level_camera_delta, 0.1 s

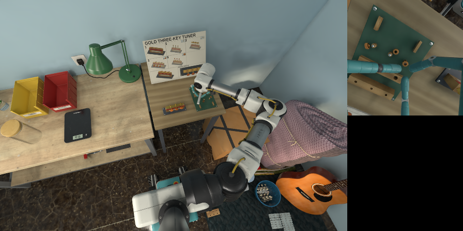R 171 1022 581, 0 100 0, -97 0 -25, 18, tips 0 -14 166, 13 8 167, -14 8 167. Base. Camera 1053, 0 91 41, 100 0 0

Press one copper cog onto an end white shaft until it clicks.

R500519499500501499501t500498501i500501500m500501500 B500500500
